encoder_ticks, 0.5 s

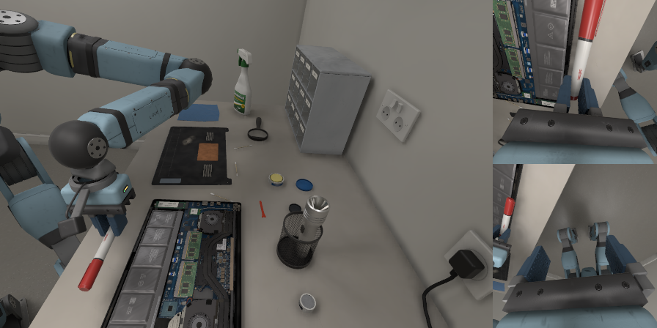R joints 94 15 -83 100 -85 98 -95, 511 16 246, 0 0 -100, 0 -100 0, 94. L joints 73 55 -81 121 72 -87 19, 506 260 95, 14 -1 -99, -72 -69 -9, 16. Torso joints 220. Camera 882 202 487, -52 61 -60, 72 69 8
3114,2223,1107,3188,1081,3157,972,94,2877,2672,1131,3424,2871,1056,2264,16,220

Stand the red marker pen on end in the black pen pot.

3114,2223,1107,3188,1081,3158,972,94,2979,2661,1102,3384,2840,914,2049,0,220
